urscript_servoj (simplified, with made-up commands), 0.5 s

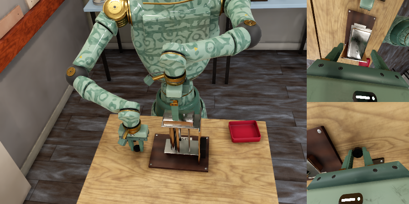R joints 58 41 -70 96 91 -101 -84, 471 -218 13, 0 1 -100, -23 -97 -1, 28. L joints 100 -1 -84 69 129 -118 7, 511 -49 253, 0 0 -100, -98 21 0, 84. Torso joints 301. Camera 1248 -108 955, -74 -2 -67, 6 99 -10
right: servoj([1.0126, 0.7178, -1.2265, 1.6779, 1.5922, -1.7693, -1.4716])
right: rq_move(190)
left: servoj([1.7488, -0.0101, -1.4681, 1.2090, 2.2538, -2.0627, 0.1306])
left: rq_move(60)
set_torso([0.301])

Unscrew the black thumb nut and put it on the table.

right: servoj([1.0039, 0.7129, -1.2270, 1.6626, 1.5872, -1.7576, -1.4886])
right: rq_move(210)
left: servoj([1.7228, -0.0053, -1.4706, 1.2149, 2.2218, -2.0463, 0.1159])
